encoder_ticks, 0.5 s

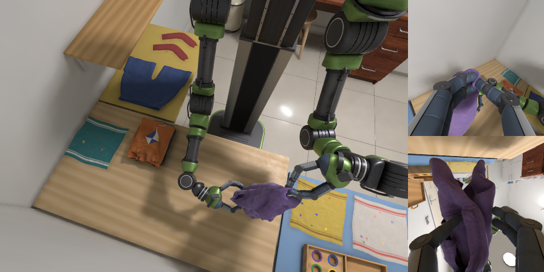R joints -7 21 58 92 -64 166, 561 73 186, -35 93 -7, -93 -36 0, 56, tips 0 -37 146, 12 36 147, -12 36 147. L joints 19 27 119 102 -111 82, 559 154 511, 56 -72 -42, -72 -67 20, 0, tips 0 6 146, 12 -7 147, -12 -5 147. Torso joints 642. Base. Camera 727 -52 1081, -39 -11 -91, -30 95 1
1969,2282,2710,3100,1322,3939,56,0,-37,146,12,36,147,-12,36,147,2268,2356,3406,3205,787,2977,0,0,6,146,12,-7,147,-12,-5,147,642,0,0,2048

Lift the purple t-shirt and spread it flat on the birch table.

1965,2280,2713,3100,1326,3940,40,0,-27,146,12,27,147,-12,28,147,2268,2356,3406,3206,787,2976,0,0,-18,132,12,12,137,-12,13,137,642,0,0,2048
